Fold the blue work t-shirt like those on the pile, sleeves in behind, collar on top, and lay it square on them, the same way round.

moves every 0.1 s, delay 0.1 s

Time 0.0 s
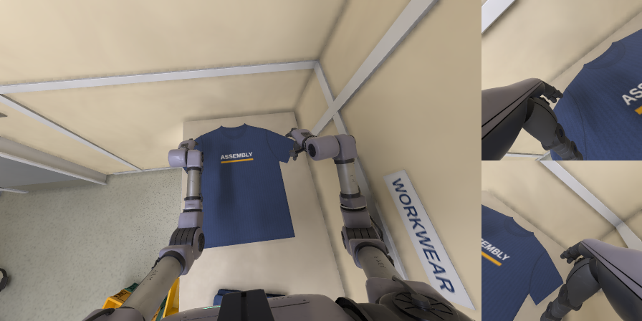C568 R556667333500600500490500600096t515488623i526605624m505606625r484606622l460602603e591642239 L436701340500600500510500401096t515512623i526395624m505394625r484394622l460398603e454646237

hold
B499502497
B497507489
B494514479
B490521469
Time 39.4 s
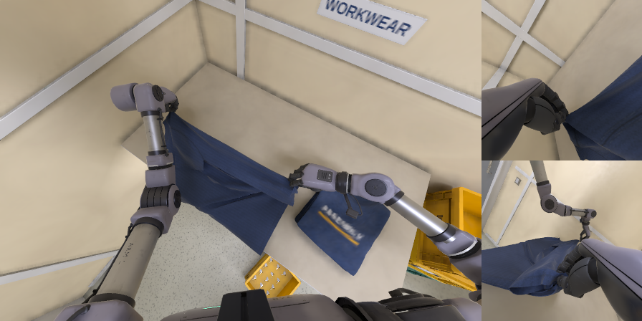C568 R546644284468594511411466530000t512546621i521556626m505558626r489548622l471550609e634599212 L423643365479597514444500417000t515448619i521443624m505445624r489447621l470446609e436624265

B547460501
B543464500
B539466500
B534470501
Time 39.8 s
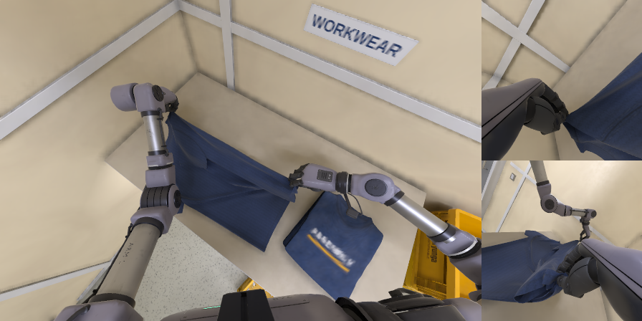C568 R546644284468594511411466530000t512546621i521556626m505558626r489548622l471550609e634599213 L423643365479597514444500417000t515448619i521443624m505445624r489447621l470446609e437624265

B530474501
B525480500
B520484500
B514488500
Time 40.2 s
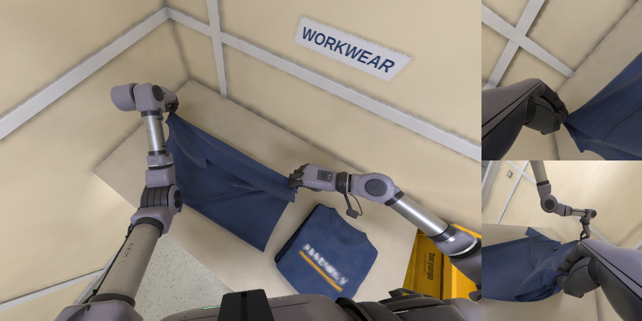C568 R546644284468594511411466530000t512546621i521556626m505558626r489548622l471550609e635599214 L423643365479597514444500417000t515448619i521443624m505445624r489447621l470446609e437624266

B508493500
hold
hold
hold
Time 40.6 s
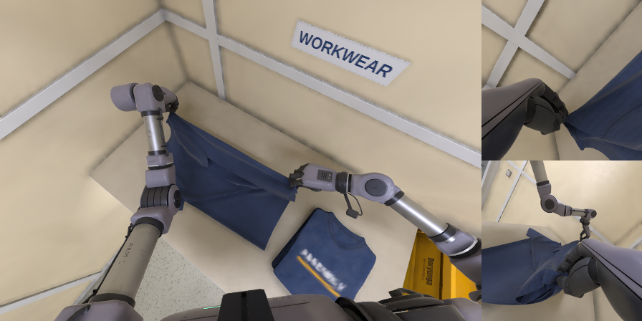C568 R546644284468594511411466530000t512546621i521556626m505558626r489548622l471550609e636599215 L423643365479597514444500417000t515448619i521443624m505445624r489447621l470446609e438624268

hold
hold
hold
hold
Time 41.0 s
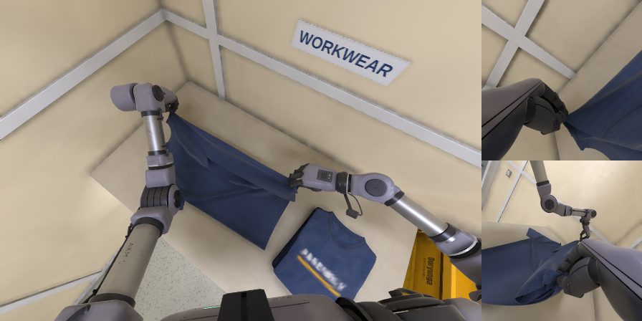C568 R546644284468594511411466530000t512546621i521556626m505558626r489548622l471550609e636599215 L423643365479597514444500417000t515448619i521443624m505445624r489447621l470446609e438624268

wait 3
R499500499 L499500499
R498500498 L498500498 B501498500
R497500496 L497500496 B503496500
R497499494 L496500495 B506495500
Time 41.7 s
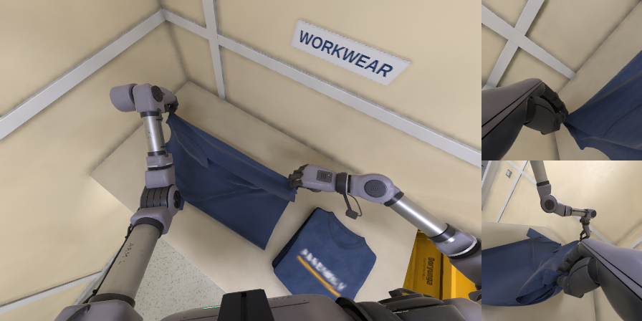C568 R545644283468594511411466530000t512546621i521556626m505558626r489548622l471550609e636599215 L422643364479597514444500417000t515448619i521443624m505445624r489447621l470446609e438625267

R495499493 L495500493 B508494500
R492500491 L493500491 B509493500
R492500490 L492499489 B509491500
R492500488 L491500488 B510490500
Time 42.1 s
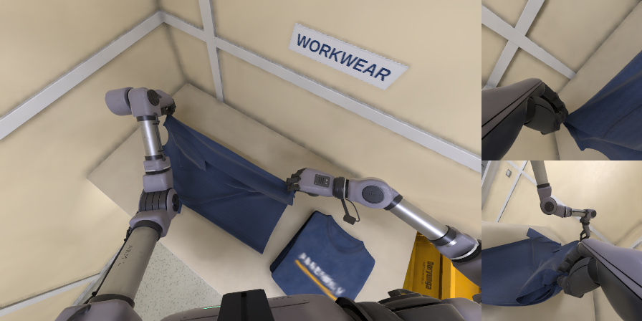C568 R542644279468594511411466530000t512546621i521556626m505558626r489548622l471550609e636598214 L419643360478597515444500417000t515448619i521443624m505445624r489447621l470446609e435627264

R492500489 L492500489 B511490500
R491500488 L491500489 B512490500
R490499488 L490500488 B511490500
R492499489 L492500489 B510491500
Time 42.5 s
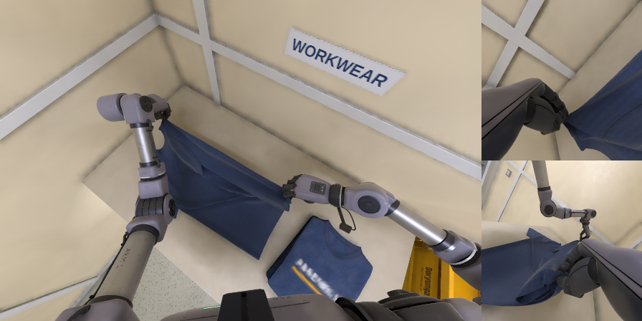C568 R538644274468594511411466530000t512546621i521556626m505558626r489548622l471550609e636599212 L415643355479597515444500417000t515448619i521443624m505445624r489447621l470446609e432630260

R492500489 L491500489 B510491500
R492500490 L492500490 B510492500
R494500492 L494499492 B508493500
R495500493 L495500493 B506494500
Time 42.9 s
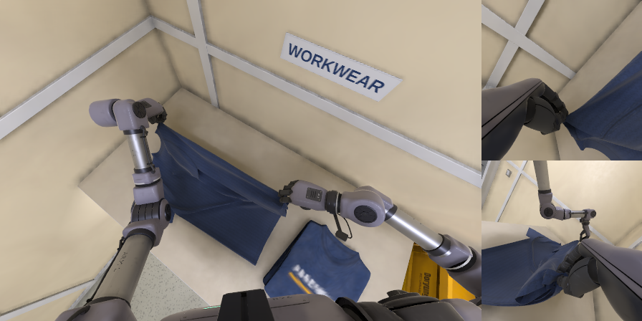C568 R535644270468594512411466530000t512546621i521556626m505558626r489548622l471550609e635601210 L412643351479597515444500417000t515448619i521443624m505445624r489447621l470446609e428632257

R496500494 L496500495 B505495500
R498499497 L497500497
hold
hold
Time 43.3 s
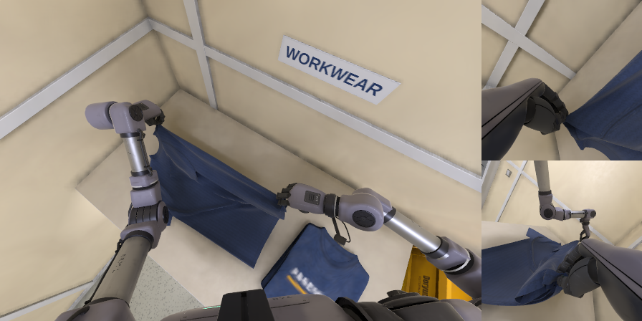C568 R534644268468594511411466530000t512546621i521556626m505558626r489548622l471550609e635602210 L411643349479597515444500417000t515448619i521443624m505445624r489447621l470446609e427633256

hold
hold
hold
hold
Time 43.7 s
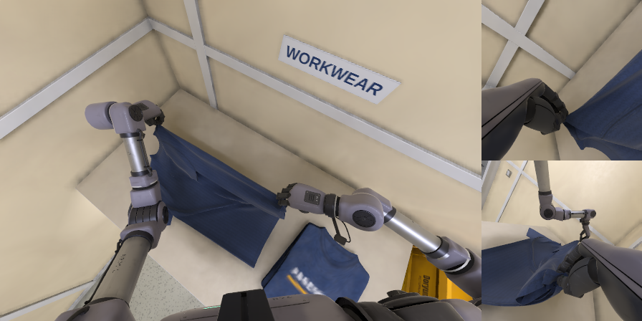C568 R534644268468594511411466530000t512546621i521556626m505558626r489548622l471550609e635602210 L411643349479597514444500417000t515448619i521443624m505445624r489447621l470446609e427633256

L500500500
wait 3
R504508507500501500500 L504508506
R508516513500502499500 L507517512
R508519515 L508520514501501501500
R508519516499501499500 L509519515
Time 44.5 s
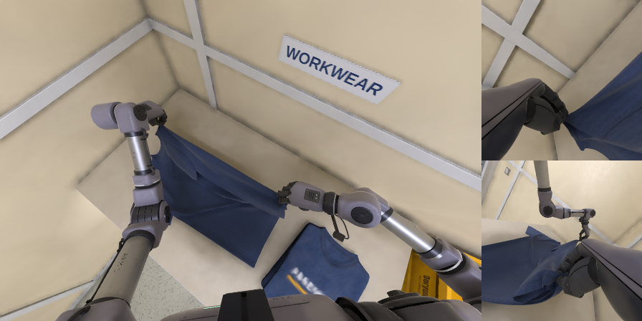C568 R536648271469594512411467532000t512546621i521556626m505558626r489548622l471550609e630610206 L413648352479597514444500417000t515448619i521443624m505445624r489447621l470446609e430633257

R508519515499502499500 L508519514501500501500
R508518515500502499500 L508519514501500501500
R508517514500502499500 L507518512
R507518513500502499500 L507518512501501501500
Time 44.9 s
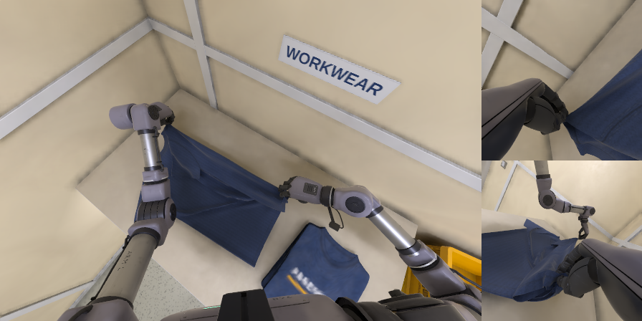C568 R539656277470595511412468534000t512546621i521556626m505558626r489548622l471550609e625618204 L416656358478596515444500417000t515448619i521443624m505445624r489447621l470446609e433632259

R508518513500502499500 L507518513
R507517513500502499500 L507517512501500501500
R507517513 L507517512
R507517513 L506517512
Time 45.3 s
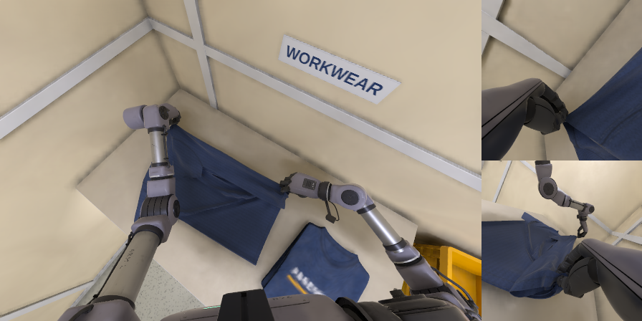C568 R542664283471595512412469536000t512546621i521556626m505558626r489548622l471550609e619626203 L419664363477596516443500418000t515448619i521443624m505445624r489447621l470446609e436630261

R507517513 L506517512
R506517513 L506517512
R506516512 L506517511
R506516511 L505516510
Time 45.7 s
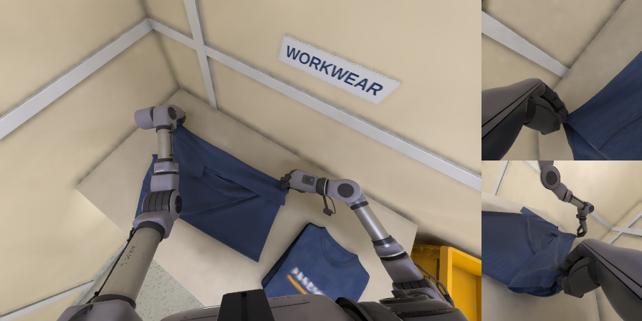C568 R546672289471595512412469537000t512546621i521555626m505558626r489548622l471550609e611633205 L422672369477596516443500418000t515448619i521443624m505445624r489447621l470446609e439626266

R506515510 L505514509
R505514509500500499500 L504514509
R504512508499501498500 L504512508501500501500
R504512507499503498500 L504511506501500502500
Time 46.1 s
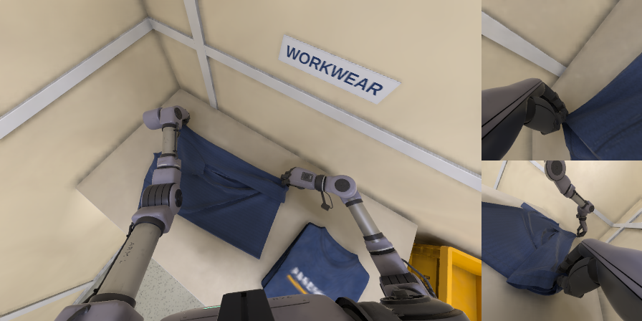C568 R548679293472595512412469537000t512546621i521555626m505558626r489548622l471550609e607637207 L424679373476596516443500418000t515448619i521443624m505445624r489447621l470446609e440622270

R504511505499504498500 L504511505502500502500
R503510505499503497500 L503511505502500502500
R502509505500503497500 L503510504501500502500
R502508504500503498500 L503507504501500502500
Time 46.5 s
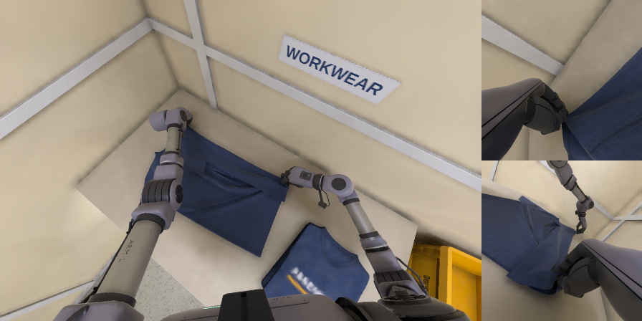C568 R549683295475596511413472541000t512546621i521555626m505558626r489548622l471550609e606638208 L425683375474595518443500418000t515448619i521443624m505445624r489447621l470446609e441620271

R502504502 L501504501
L500502500
hold
hold
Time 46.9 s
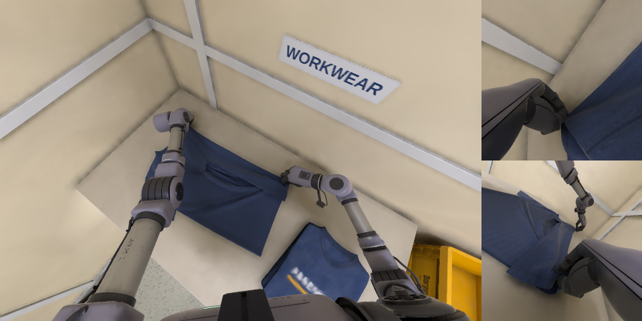C568 R550685296477597512414474543000t512546621i521555626m505558626r489548622l471550609e605639208 L426685375472594519443500418000t515448619i521443624m505445624r489447621l470446609e441618273

hold
R500500500
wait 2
R501501501t509533479i498475487m500484492 Lt506473482
Rt507524487i498481491m500488494r500502500l500502500 L500501501t504484490i499515494m500506497r500498501l500498500
R501501501t504503499i500495497m500496497r499508500l499507500 L500501502t501503501i500505499m500499500r500495501l499495500
R502501501t503493503i500500499m500498499 L501501503t500516505i500499501m500497502r500495500l499495500
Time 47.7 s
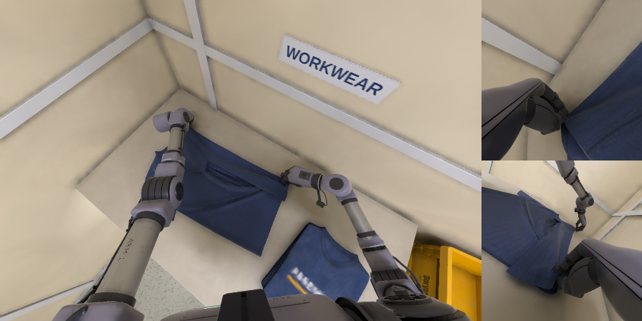C568 R550686296477597512414474543000t512546621i521555626m505558626r489549621l471550609e604639208 L426686375472594519443500418000t515448620i521443624m505445624r489447621l470445609e441618273

Rt503487503i500504500m500501499r499509500l498508500 Lt500521505i501494501m500492502r499493500l499494500
R502500500t503490503i500501500m500499499r500503500l499504500 L501500501t500514504i500499500m500497501r500499500l500499500
R503500499t501491501i500505500m500503499r500505500l499505500 L501500501t500507501i500497500m500497500r500497500l499497500
R503500499t500498500i500501500m500501500r500501500l500502500 L501500503i500499500r500499500l500499500
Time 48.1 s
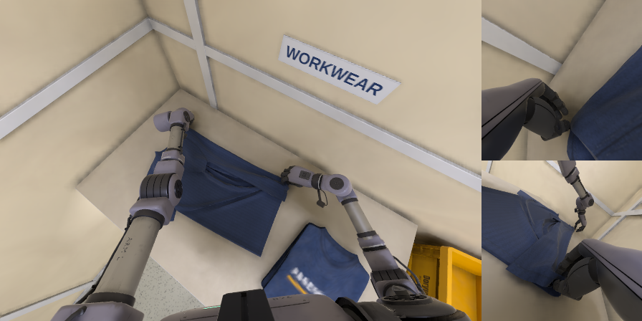C568 R551686297477597512414474543009t515534625i521558625m505558625r488558621l469559609e605638208 L426686376472594519443500418011t515466624i522440625m505440625r488440622l469439609e441615274

R503500500t499497499i500504500m500504500r500504500l499504500 L501499503t500505500i500495500m500496500r500495500l499495500
R503499500t500500499i500501500m500502500r500502500l500502500 L501499502t500501500i500499500m500499500r500499500l500499500
R504499499t500497500i500504500m500505500r500505500l499505500 L501500502t500504500i500497500m500497500r500496500l499496500
R504500498t500499500i500502500m500502500r500502500l500502500 L502500503t500501500i500499500m500499500r500499500l500499500
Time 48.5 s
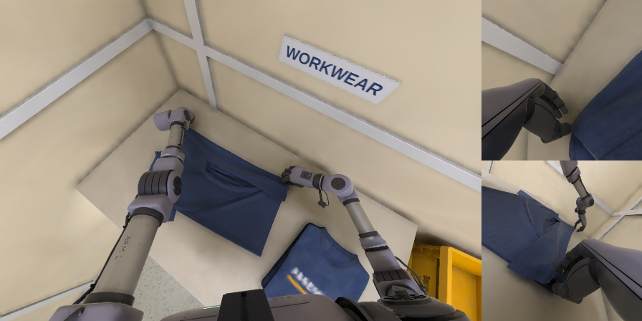C568 R552686296477597512414474543015t515532624i522562625m505562625r488562621l469563609e606637208 L426686377472594519443500418017t515469624i522437625m505437625r488437622l468436610e441612277

R503500499t500495500i500505500m500505500r500504500l499504500 L502499503t500505500i500495500m500495500r500495500l499496500
R503500499t500498500i500501500m500501500r500501500l500501500 Lt500501500i500499500m500499500r500499500l500499500
R503499499t500495500i500504500m500504500r500504500l499504500 L501500501t500504500i500496500m500496500r500496500l499496500
R503499499t500498500i500501500m500502500r500502500l500502500 L501499502t500501500i500499500m500499500r500499500l500499500
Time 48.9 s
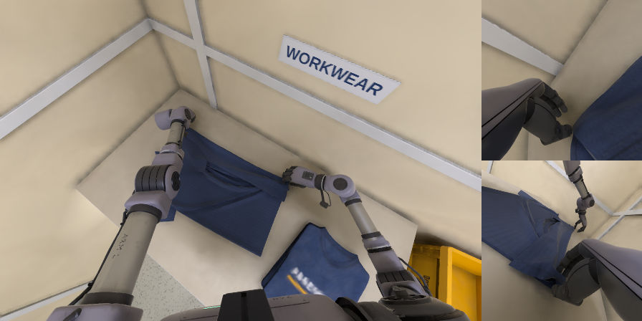C568 R553686296477597512414474543023t515528624i522566625m505566625r488566621l468566609e607637207 L427685378472594519443500418023t515472624i522434625m505434625r487433622l468433610e441609278

R503496500t500495500i500505500m500505500r500505500l499505500 L501495502t500505500i500496500m500496500r500496500l499496500
R503492500t500499500i500502500m500502500r500502500l500502500 L501492501t500501500i500499500m500499500r500499500l500499500
R504488498t500496500i500504500m500504500r500504500l499504500 L502489499t500504500i500496500m500496500r500496500l499496500
R503484499t500498500i500501500m500501500r500502500l500501500 L501484500t500501500i500499500m500499500r500499500l500499500
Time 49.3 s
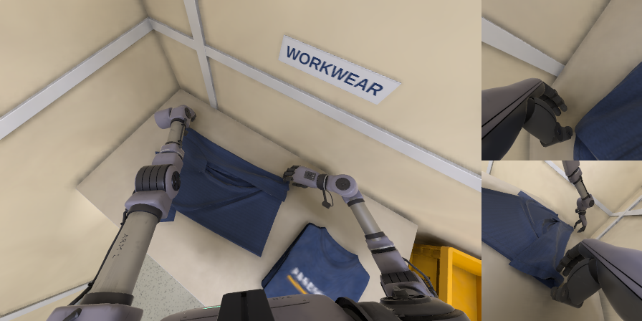C568 R555684296477597512414474543030t515524624i522570625m505570625r487570621l467571609e610635207 L427684379472594519443500418030t515476624i522431625m505431625r487430622l467430610e442610278

R502481500t500495500i500504500m500504500r500505500l499504500 L501482500t500504500i500496500m500496500r500496500l499496500
R501481500t500493500i501507500m500507500r499507500l499507500 L501481500t500507500i501493500m500493500r499494500l499494500
R500482499499501499500t500490500i501510500m500510500r499509500l498509500 L501482499499500498500t500510500i501490500m500490500r499491500l498491500
R498483498498502498500t500491500i501509500m500509500r499508500l498508500 L500483497498500496500t500510500i501491500m500491500r499491500l498492500
